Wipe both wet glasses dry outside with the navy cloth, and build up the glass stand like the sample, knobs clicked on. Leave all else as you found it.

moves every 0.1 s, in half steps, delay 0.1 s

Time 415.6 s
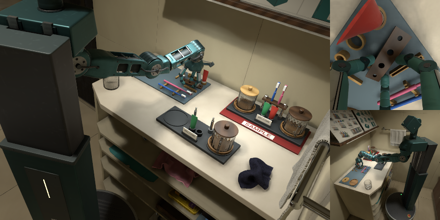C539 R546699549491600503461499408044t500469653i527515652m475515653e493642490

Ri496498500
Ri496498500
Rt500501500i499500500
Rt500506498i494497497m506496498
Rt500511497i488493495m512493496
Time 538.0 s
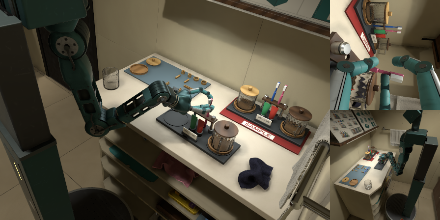C539 R555667464597516521523412459027t500478651i519511651m481511651e448678438

Rt500502502i499500502m501499502
Rt500501500i499500500m501499500
Rt500509496i490494495m511494495
Rt500500499i498499500m501500500
R500500503
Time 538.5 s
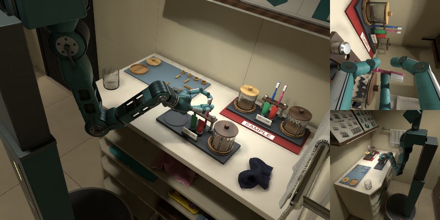C539 R555667464597516521523412459015t500484651i514508650m487508650e448678438

R499500504t500496502
R497500506
R497498506
R497498506
R499500504
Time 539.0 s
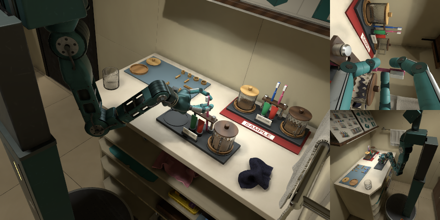C539 R555667465597516521523412459021t500481652i516509652m484509652e448678439

hold
R499500501
hold
hold
hold
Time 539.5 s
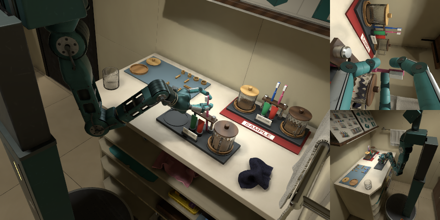C539 R555667466597516521523412459021t500481652i516509652m484509652e448678439

Rt500495500i505503500m495503500
R501500499t500489500i510506500m490506500
Rt500488500i511506500m489506500
hold
hold
hold
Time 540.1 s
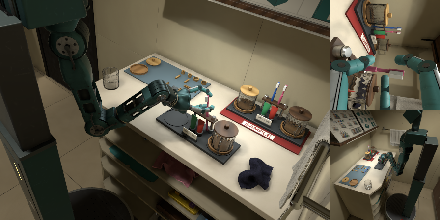C539 R555667465597516521523412459047t500468653i528516652m473516652e448678439

hold
R501500499
R501500496
R503500494
R503500494
hold
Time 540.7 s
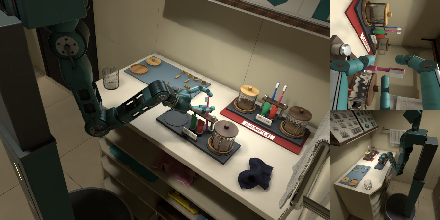C539 R555667465597516521523412459047t500468653i528516652m472516652e448678439

R499500496
R493500496
R483498495
R470494494
R463492492
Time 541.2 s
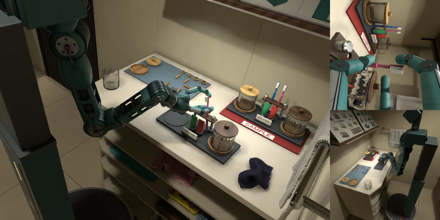C539 R552667463596516521523412459047t500468653i528516652m472516652e446678438

R462494491
R467496494
R476496496
R487496499
R496500499
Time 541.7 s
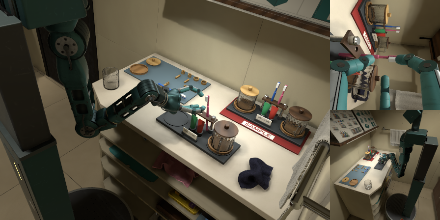C539 R545665462597516521523412459047t500468653i528516652m472516652e439679437

hold
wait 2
R500494500t500505500i496498500m504498500
R499484499503500500500
R491468497511502497500t500505500i496498500m504498500
R483458498524502492500t500505500i496498500m504497500
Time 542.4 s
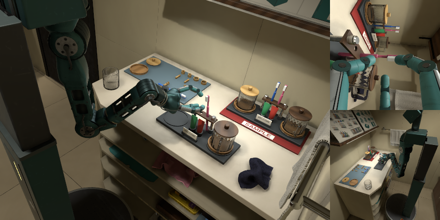C539 R544663462597515521523413457040t500472653i525514652m475514652e440679437

R474462495536500479500t500505500i496498500m504498500
R466470492546500469500i496498500m504498500
R462474488555500481500t500504498i495497498m505497498
R460476487561496500500t500501500i498499500m502499500
R470480491560494519500t500505499i495497498m506497498
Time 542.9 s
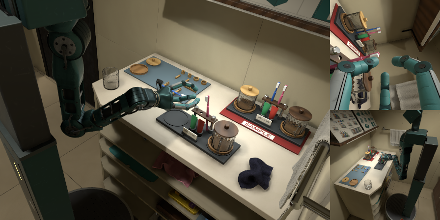C539 R536654460597493522511433427027t500479652i519511652m481511652e424678438

R480486495557494530500t500509497i489493495m512493495
R496488499552494539500t500499501i501500501m499501501
R506492500548496543500
R514494503541498550500
R518496504532500556500
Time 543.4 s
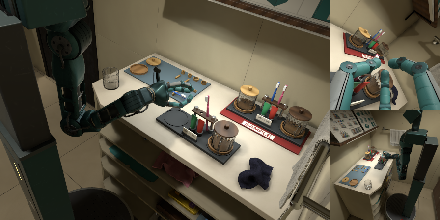C539 R534651459596512526528481406024t500479652i517510652m483510652e432679437

R523494502524500562500t500499500
R523496502518502565500
R524498504515504565500
R523498505514504566500
R526498505514506566500
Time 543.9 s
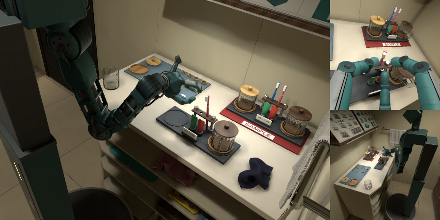C539 R539651460577555530527515405027t500478653i519511653m481511653e463674432

R528498505513508565500
R535502506514512561500
R537504508517516555500
R533506506515516542500
R526506505512514528500
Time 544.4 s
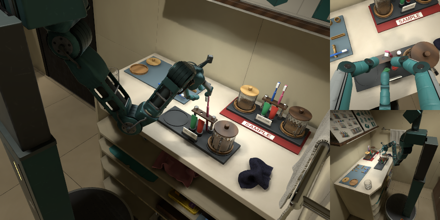C539 R546652462542584535503537407027t500478653i519511653m481511653e484663430

R516506504506510514500
R507504501503506506500
R503502500
hold
R500500500500500500500
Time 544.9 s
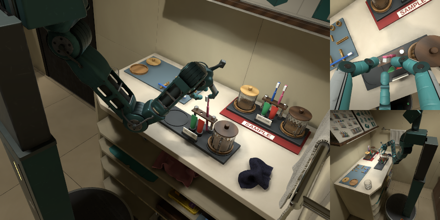C539 R549654462535586536494541409027t500478653i519511653m481511653e486662430

hold
R500500500t500498500i502501500m498501500
R501504501
R506510503
R509516505
R511522508
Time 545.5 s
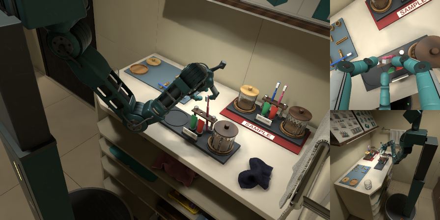C539 R550655463535586536494541409031t500476653i521512653m479512653e485662431

R510522510
R509520508
R506512506
R503508503
hold
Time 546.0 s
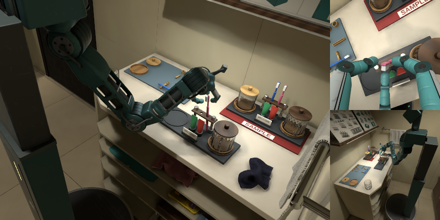C539 R552660464535586536494541409031t500476653i521512653m479512653e484663432

hold
R500500500
hold
Rt500503500i497498500m503498500
Rt500506500i495497500m505497500
hold
Rt500506500i495497500m505497500
Rt500506500i495497500m505497500
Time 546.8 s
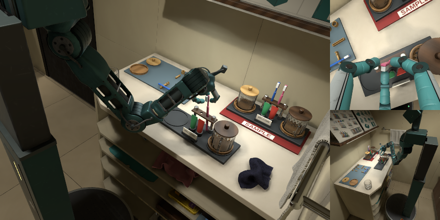C539 R552660464535586536494541409021t500481653i517510653m483510653e484663432

Rt500505500i495497500m505497500
Rt500506500i495497500m505497500
Rt500503498i497498498m503498498
Rt500506496i492496495m507496495
Rt500508495i488493493m511494493
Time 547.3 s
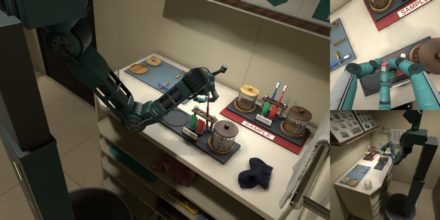C539 R552660464535586536494541409013t500486653i513508653m487508653e484663432

R500500500501500501500t500508496i488493493
R500498500
R501494499500498503500t500508496
R506494497503492506500
R508494494506488508500
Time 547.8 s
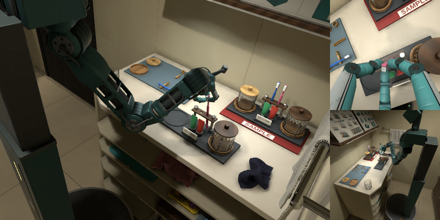C539 R553659464534587537494541409011t500487652i512507652m488507652e485662431

R511496491507486510500
R513494490506486511500
R511496491506484511500
R511498491506484511500
R510502493506488508500
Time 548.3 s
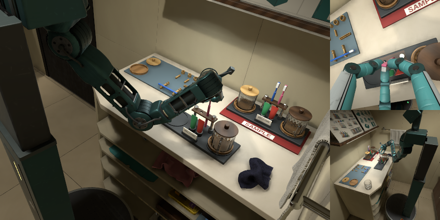C539 R555658462520587545502546411011t500487652i512507652m488507652e493656428

R508502494504490507500
R504504499
R503504500501498501500
hold
hold
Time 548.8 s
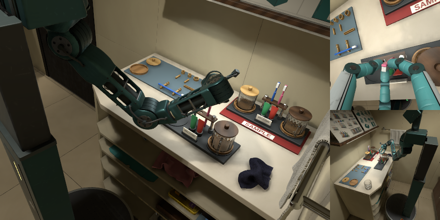C539 R556659461513586549505549413011t500487652i512507652m488507652e495653427

hold
R499500501
R499498501497500500500
R499496504494500500500
R499496507493500499500
R499498507493500499500
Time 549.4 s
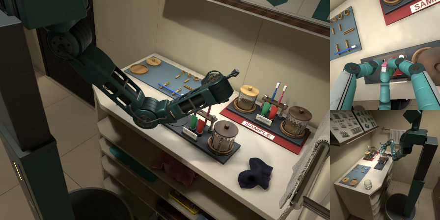C539 R556659462514587547505546412011t500487652i512507652m488507652e495653428

R499500504493500499500
R499502501494500500500
R499502501497500500500i490493494m509495495
Ri490492494
Ri490492494
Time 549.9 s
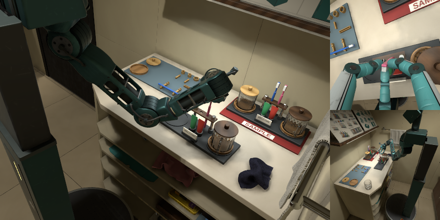C539 R556659463514589542506542409011t500487652i512507652m488507652e495653429

Ri490492494
Ri490492493
Rt500506497i492494495m507496496
Rt500502499i497498499m502499499
Rt500499500i501500500m499500500
Rt500499500i501501500m499501500
Rt500498500i501501500m499501500
Rt500498500i502501500m498501500
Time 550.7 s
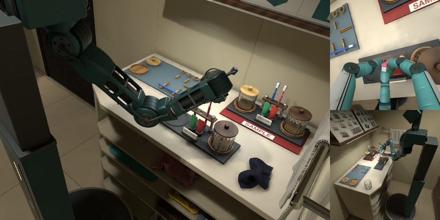C539 R556659463514589543505542410015t500485652i514508653m487508652e495653429

Rt500494500i505503500m495503500
Rt500490500i508505500m491505500
hold
hold
hold
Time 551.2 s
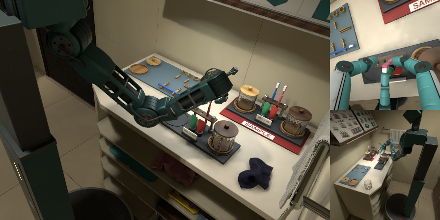C539 R556659463514589543505542410034t500474652i522513653m478513652e495653429

hold
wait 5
R499492499
R497484494
R497472489499500499500
R495464485
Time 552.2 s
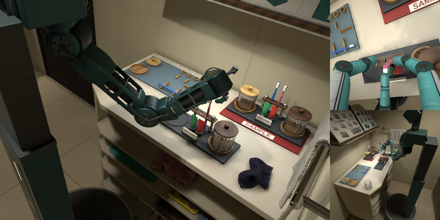C539 R556657462514589543505542409036t500474652i523513653m477513652e496652428

R494468486
R496478490
R499488496
hold
hold
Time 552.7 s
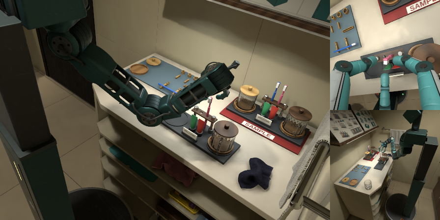C539 R555651459515590542506542409036t500474652i523513653m477513652e498650427

R499496499t500502500i498499500m501499500
R496490499t500503499i495497498m504498499
R490480507500500489500t500501500i499499500m501499500
R483476523498500479500t500502500i496498499m503498499
R473478551498498470500t500499501i501501501m499500501
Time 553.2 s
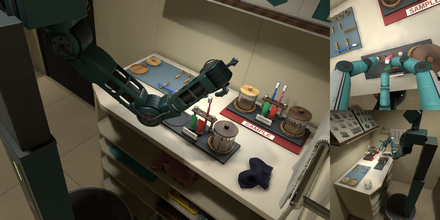C539 R553647461521588542509541409030t500476652i520512652m480512652e497651428

R465484580497496469500
R460494603494490480500
R460502614491486495500
R460514617489484506500
R463526614486482512500
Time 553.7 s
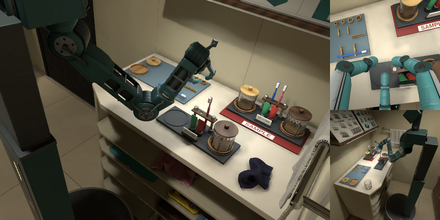C539 R544647487529588538522533408032t500475653i521512653m479512653e493656444

R463540611483482514500
R465552605483484514500
R469564595482486519500
R473574583478486523500
R483574564472488534500
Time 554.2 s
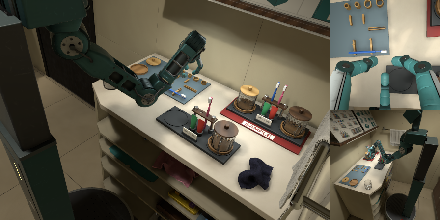C539 R535661512509596525531521407032t500475653i521512653m479512653e490654461

R490572548468490542500
R495578537468492542500
R495588528472492534500
R495580517483496520500
R496562507493498507500
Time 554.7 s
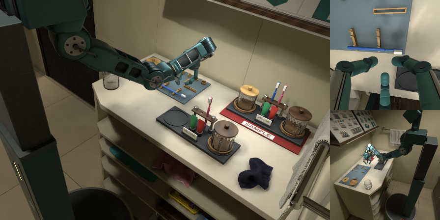C539 R532682521477597500533508406032t500475653i521512653m479512653e495642472

R499540501
R500524500
R500514500
R500510500
hold
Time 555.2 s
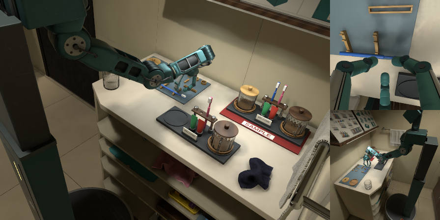C539 R532689521476597500533508406032t500475653i521512653m479512653e495643472

hold
hold
R501504499
R506512497
R506524497499502499500
R503530497
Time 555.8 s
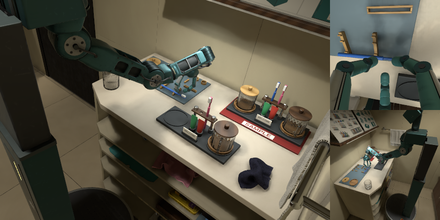C539 R532690521477597500533508406032t500475653i521512653m479512653e495643472

R500532500500500500500
R500526500
R500518500
R500512500
R500506500
